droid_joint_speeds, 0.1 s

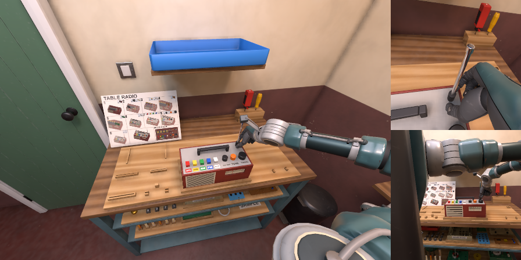R joints 71 105 -88 119 49 -43 95, 433 -463 158, 31 27 -91, 63 -77 -2, 14, tips 15 26 124, 15 67 125, 7 43 70, -10 40 63, -21 39 57. Torso joints 724. Base. Head -31 40. Camera 123 -49 635, 66 -39 -64, -51 -86 0

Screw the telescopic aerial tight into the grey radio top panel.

[-0.77, 0.05, 0.59, -0.34, 1.33, 0.68, -1.67, 0.87, 0.000, 0.000, 0.000, 0.000, 0.000, 0.000, 0.000, 0.000, 0.000, 0.001, -0.011, 0.014, 0.000, 0.000, 0.000, 0.000, 0.000, 0.000, 0.00, 0.00, 0.00]
